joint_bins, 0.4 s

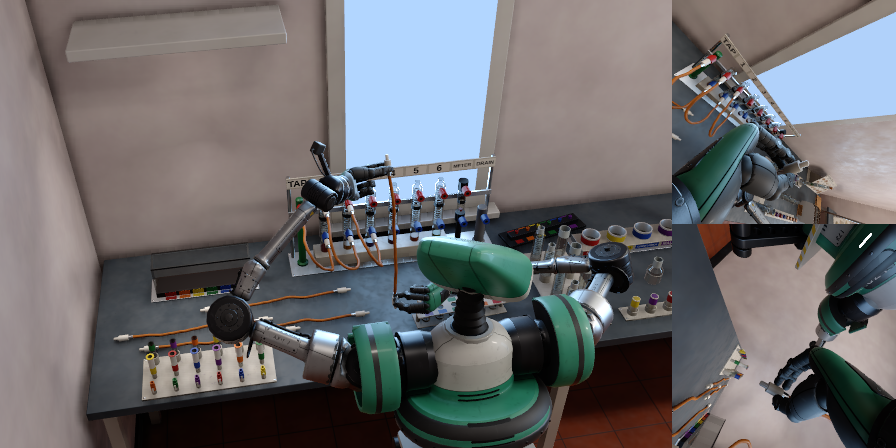R joints 103 49 -112 113 9 40 -17, 421 58 161, 41 90 -16, -90 42 7, 11, tips 15 33 125, 24 59 126, 7 60 125, -10 40 66, -21 39 59. L joints 138 69 -87 116 -69 44 -52, 498 90 521, 19 -98 4, -82 -13 56, 9, tips 13 -30 125, 24 -54 127, 5 -55 126, -10 -43 56, -22 -42 51. Torso joints 175. Base. Camera -948 426 1520, 78 -12 -62, -16 -99 -2

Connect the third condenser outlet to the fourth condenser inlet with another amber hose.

128 128 128 128 128 128 128 2 128 131 127 128 130 128 128 126 128 128 128 128 128 128 128 128 128 128 128 128 128 128 0 128 128 128 128 128 128 128 128 128 128 128 128 128 128 128 128 128 128 128
